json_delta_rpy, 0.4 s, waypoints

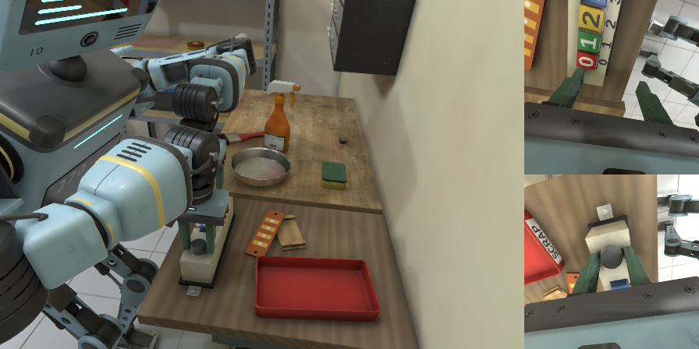R 449 -141 83, 0 -1 -100, -100 -9 0, 36. L 396 12 100, 0 0 -100, -100 -9 0, 75. Base. Camera 655 -587 563, -16 82 -55, 97 22 4

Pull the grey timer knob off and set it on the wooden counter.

{"right": {"position": {"x": 0.2, "y": 0.0, "z": 6.4}, "rotation": {"roll": 0.0, "pitch": 0.0, "yaw": -0.2}, "grip": 0.17}, "left": {"position": {"x": -0.1, "y": 0.0, "z": 0.0}}, "base": {"forward": -0.2, "left": -0.2, "turn_left": 0.0}}
